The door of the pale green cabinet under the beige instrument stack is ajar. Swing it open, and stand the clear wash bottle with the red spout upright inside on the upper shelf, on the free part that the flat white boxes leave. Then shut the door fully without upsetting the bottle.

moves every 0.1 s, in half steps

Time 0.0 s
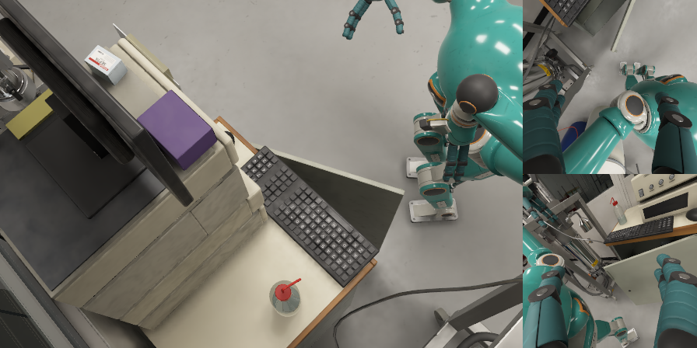C569 R545814465484528405414544527126t500425646i512574647m488574647e558867550 L579790371499600500502500600126t500575645i512426647m488426647e632770334

Rt500501500i500499500m500499500
R487512492500502498500t500509500i500491500m500491500 L483506495499500504500e482506487
R467530480503504496500t500512500i500488500m500488500 L456518486499500508500e455518468
R449550467505506493500t500511499i500489499m500489499 L431528478498500512500e435526456
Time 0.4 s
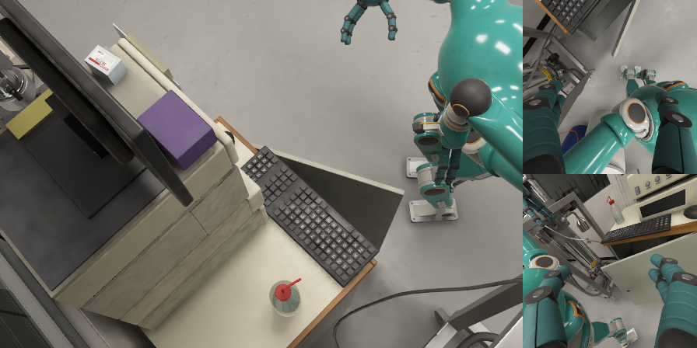C569 R540819462483529406416545529111t500435646i512563647m488563647e558869549 L572792369495600499502501600126t500575645i512426647m488426647e627772331

R441560457506508491500t500508499i500490499m500490499 L413534473498498514500e441524465
R439566453506512491500t500506500i500489500m500489500 L408536470495498517500
R440570449508516491500t500506500i500488500m500488500 L406538467495498519500
R443572441510520492500t500506500i500488500m500488500 L405540465494498521500
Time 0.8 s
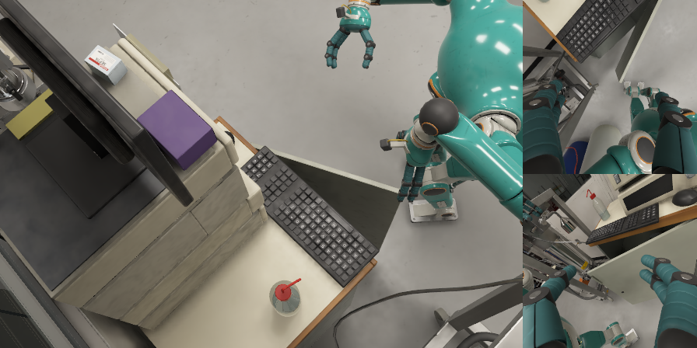C569 R527834451477536410423549540089t500444646i512550647m488550647e558874544 L552800362483598496500504600126t500575645i512426647m488426647e616776325

R448572436510522492500t500507500i500488500m500488500 L403542465494496521500
R458570430510526492500t500508500i500488500m500488500 L405542463494496521500
R470568426512532492500t500509500i500495500m500495500e485520436 L407542461492494523500e476516488
R479562423514534492500t500509500i500495500m500495500e477514423 L412546456489490527500e482518487
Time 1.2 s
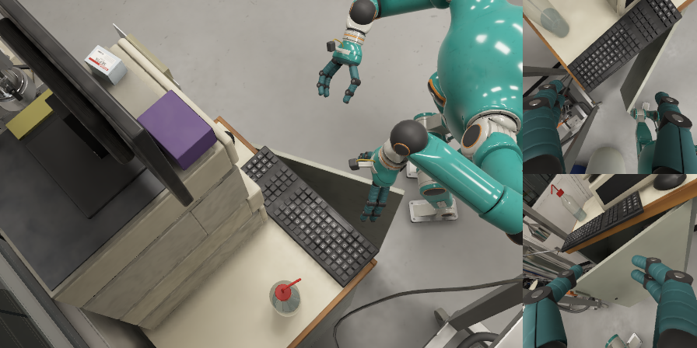C569 R518850436462546420436549559068t500453646i512539647m488539647e556878533 L531809353468594490495509599126t500575645i512426647m488426647e609780322

R485552424516532489500t500509500e470502416 L421548454489488529500e487524483
R487546427519530485500t500504500i500499500m500499500 L439546453489484529500
R487536433520528481500t500505499i500493499m500493499 L466540451487478528500
R487530437518524477500t500504500i500499500m500499500 L476540449487476530500
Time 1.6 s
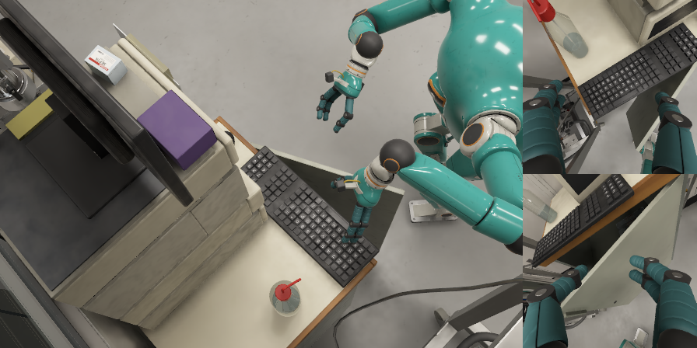C569 R515860420453561437456546577056t500460645i512534646m488534646e549877514 L519819342452584476478515596126t500575645i512426647m488426647e609784318

R488524441519522475500t500507500i500495500m500495500 L475540445488478532500
R485522445519522473500t500502500i500502500m500502500 L470544442491482531500
R485520447519520473500i500502500m500502500 L464544439493484529500
R485516449519518473500e483454424 L463538447495488526500
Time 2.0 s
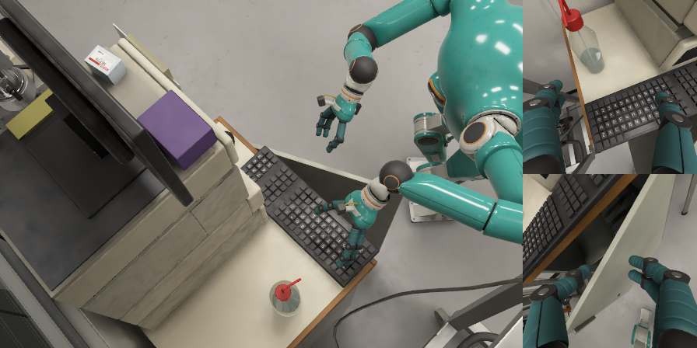C569 R512865409458578454479541589054t500464645i512535646m488535646e544869495 L512828329439570463462515591126t500575645i512426647m488426647e615783320

R487514449519518473500e487450425 L465530455496492522500
R486512453517516473500e494452428 L477520472497494516500
R487510457515516474500e499454435 L490510488
R490508466512514478500 L498502498
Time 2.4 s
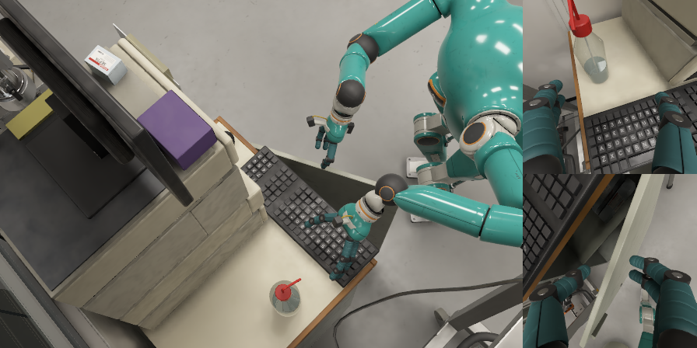C569 R510868399471590469498532595055t500463645i512535646m488535646e543858479 L507831324434564460458513590126t500575645i512426647m488426647e614784319

R492506474511510484500
R495504483506506489500
hold
R500500498500500500500
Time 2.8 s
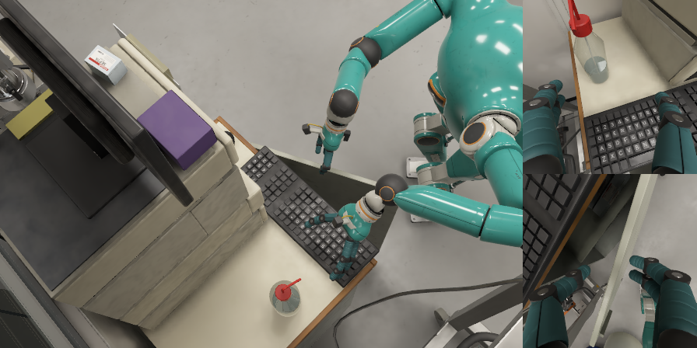C569 R509869396476593474503528596055t500463645i512536646m488536646e543853472 L507831324434564460458513590126t500575645i512426647m488426647e614784319

hold
Lt500499500i500501500m500501500
R498518500498502500500 L490508498499496504500t500498501
R498548502498504498500 L476520496497488508500t500491503i500507502m500507502
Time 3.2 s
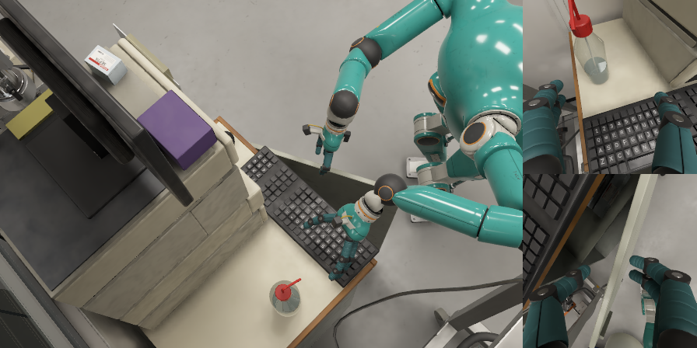C569 R509871396476593474504528596055t500463645i512536646m488536646e544854472 L506832323434563458455512589126t500574646i512427647m488427647e613784319

R498568502497504495500 L470526485496484513500t500496500i500504500m500504500
R498572500497504495500 L471524468498482520500t500494502i500506502m500506502
R502564502496504497500 L496520475500480524500t500484503i500513503m500513503
R505550505496504497500e509530518 L533514498497480526500t500499500i500501500m500501500
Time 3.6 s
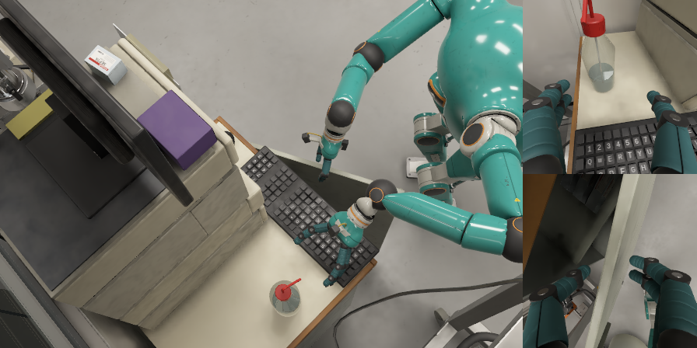C569 R509886397478593472508530595055t500463645i512536646m488536646e547864475 L503837318432552448442506581106t500561649i512438649m488438649e607789316

R509532518498498500500 L543514508494484525500t500494501i500505501m500505501
R518516536501488504500 L527518499494486521500t500506497i500496498m500496498
R523508553503482507500 L501522484495490515500t500508497i500494498m500494498
R527502568505480507500 L480516474
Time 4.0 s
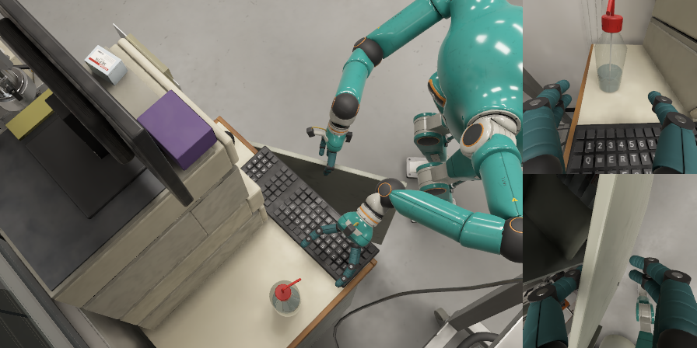C569 R513890405477593471498529596056t500462645i512536646m488536646e548870483 L507841317431540440435500576116t500567647i512434648m488434648e607789316

R529500580507478507500 L479508478500498502500
R526500584506476509500e499522577
R520500585508476510500e498516581
R515500588508478510500e502512580 L500500500
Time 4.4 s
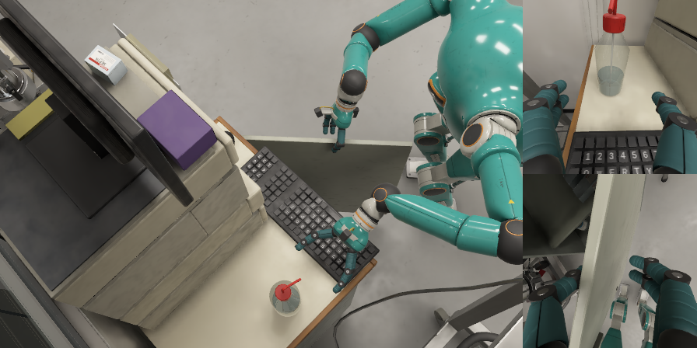C569 R518889424475593472480523595055t500463645i512536646m488536646e548875500 L505841315431540440434500575122t500571646i512431647m488431647e605791315

R509500587508478510500e506508580
R505502588508478510500e508504581
R499500587510478510500e505494586
R493500588510480510500e501472598
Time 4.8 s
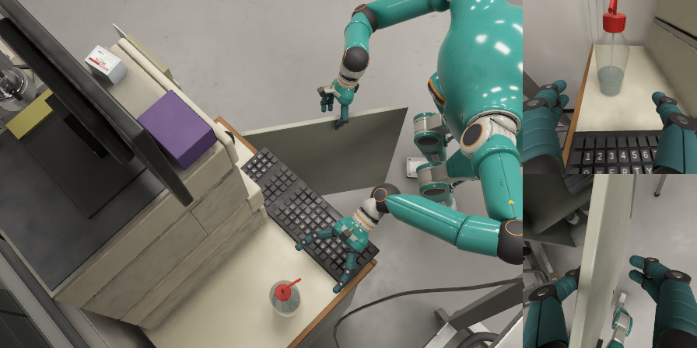C569 R518889443472592473462515591056t500463645i512536646m488536646e549876518 L505842315431540440434500575122t500571646i512431647m488431647e605791315

R487500587510480510500e505468596
R482502588510480510500e515476586
R479502584512482510500e521480577
R477500575513484508500
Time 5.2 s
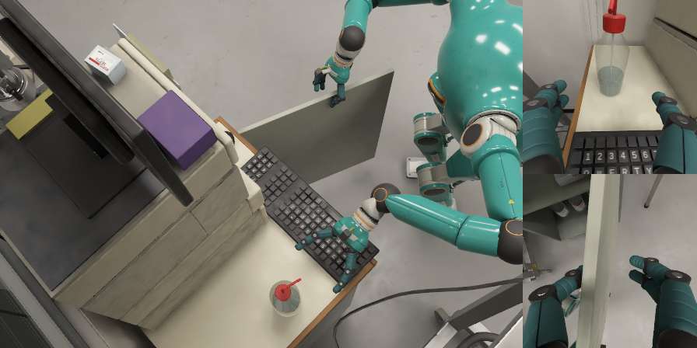C569 R514889462468592477449504586055t500463645i512536646m488536646e552870538 L505841315431540440434500575122t500571646i512431647m488431647e605791315

R476500567511486508500
R475502561509488508500
R476500553507490505500
R478500545508490503500
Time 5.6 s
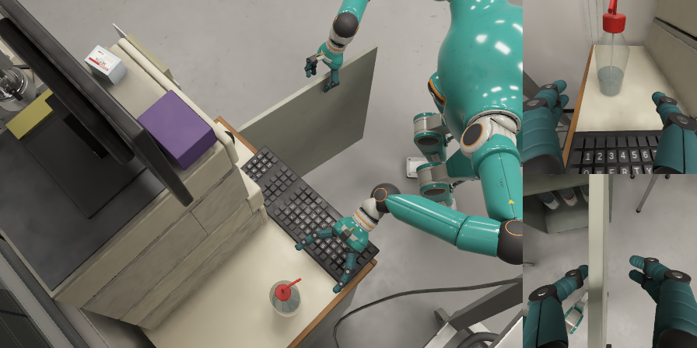C569 R508889475466592480441496581055t500463645i512536646m488536646e556866549 L505841315431540440434500575122t500571646i512431647m488431647e605791315

R480498533508492503500
R483498525506494503500
R488492520504496503500
R494484513502498502500
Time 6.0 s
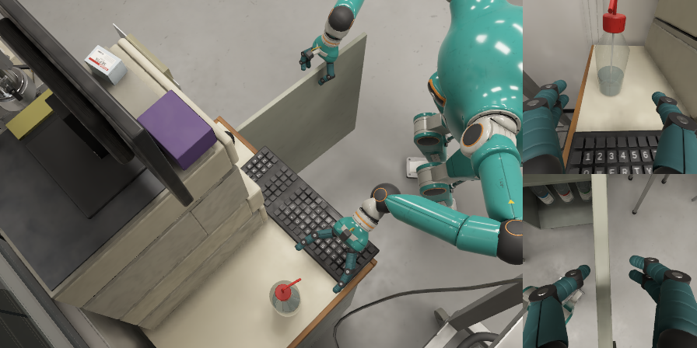C569 R505888480465592481438492578055t500463645i512536646m488536646e557864552 L505841315431540440434500575122t500571646i512431647m488431647e605791315

R495468507
R498452502
R499436504
R498422510500500498500e476438510
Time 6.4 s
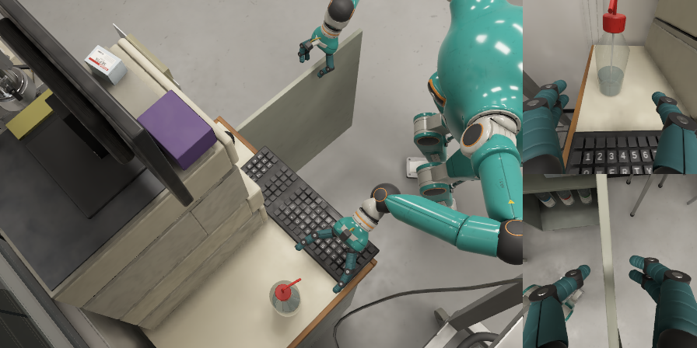C569 R505876481465592481438492578055t500463645i512536646m488536646e554859552 L505842315431540440434500575122t500571646i512431647m488431647e605791315

R492420531495500495500e491426531
R487432561490502490500e516444546
R483464584484502485500
R479500596483502483500
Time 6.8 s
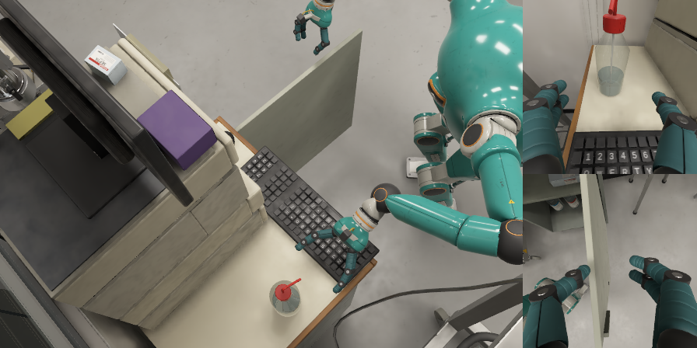C569 R502865495472592473439504579055t500463645i512536646m488536646e557847561 L505841315431540440434500575122t500571646i512431647m488431647e605791315

R481542584484504485500
R485574562490502490500
R491590539493502495500
R496588522496502497500
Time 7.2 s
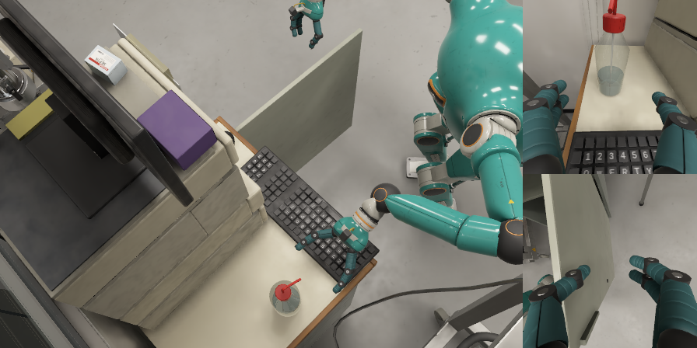C569 R499880507478592466441515579055t500463645i512536646m488536646e568853568 L505841315431540440434500575122t500571646i512431647m488431647e605791315

R498580510
R499566504500500500500
R502542502
R500516500
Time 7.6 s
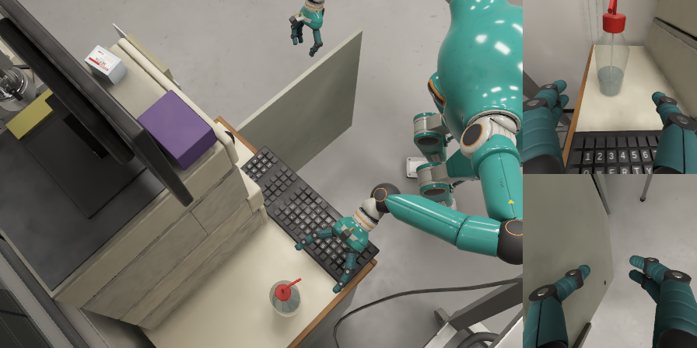C569 R499892509478592466441515579055t500463645i512536646m488536646e572859568 L505841315431540440434500575122t500571646i512431647m488431647e605791315

hold
hold
L496500497t500498500
L482506487t500490500i500508500m500508500
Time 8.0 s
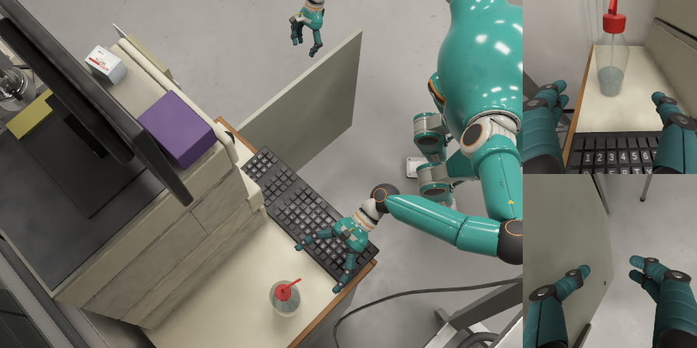C569 R499892508478592466441515579055t500463645i512536646m488536646e572859568 L504841314431540440434500575120t500569646i512432647m488432647e605791315

L466512474t500488500i500511500m500511500
L452516463t500490499i500510499m500510499
L443516455t500493499i500503499m500503499
L442514451t500496500i500504500m500504500
